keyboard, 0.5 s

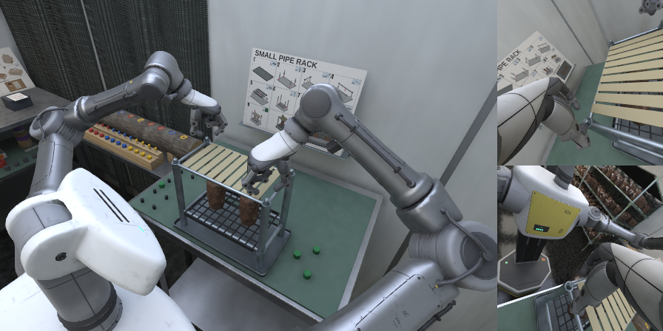R 60 438 487, 2 100 2, -98 3 -21, 19, tips 16 26 122, 17 76 124, 7 47 80, -11 44 71. L -105 454 757, 3 100 2, -98 3 -21, 19, tips 16 -26 122, 17 -75 124, 7 -47 80, -11 -43 71. Base. Camera 745, 3 60 80, 100 -4 0

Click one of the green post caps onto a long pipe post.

R> r4 w1 x1 L> f5
